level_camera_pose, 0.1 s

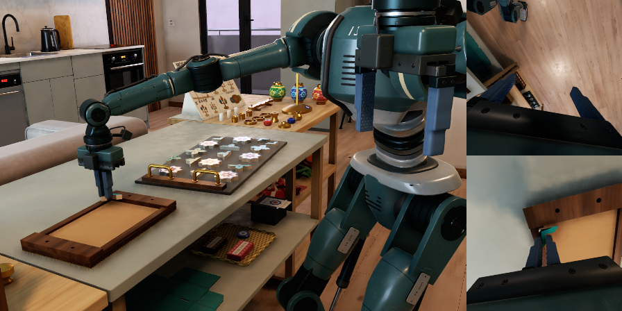R -339 431 1126, 1 100 2, 90 0 -44, 9. L 187 140 539, 0 100 0, 36 0 -93, 110. Base. Camera 479, -1 29 96, 100 3 0
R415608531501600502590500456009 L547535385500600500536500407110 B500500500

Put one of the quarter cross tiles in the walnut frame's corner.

R415609531501600502590500456007
